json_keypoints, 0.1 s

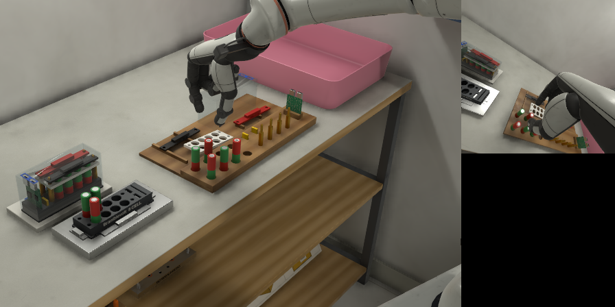R 664 162 950, 4 2 -100, 99 16 4, 23, tips 22 35 176, 22 98 178, 9 62 104, -14 57 93, -30 56 84. Camera -342 787 1604, 70 -47 -54, -54 -84 4
{"arm": {"points": [659.5, 160.2, 1070.3, 642.9, 158.8, 949.5, 685.4, 165.7, 951.3], "thumb": [21.6, 35.4, 176.0], "index": [21.7, 97.9, 177.9], "middle": [9.0, 61.9, 104.3], "ring": [-13.8, 57.1, 92.7], "little": [-30.1, 55.7, 83.7]}}

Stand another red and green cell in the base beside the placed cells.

{"arm": {"points": [663.6, 113.7, 1047.9, 649.0, 112.6, 927.2, 688.6, 115.7, 928.9], "thumb": [21.6, 38.0, 175.9], "index": [21.6, 94.8, 177.8], "middle": [9.0, 61.9, 105.9], "ring": [-14.3, 57.1, 93.9], "little": [-29.5, 55.7, 85.2]}}
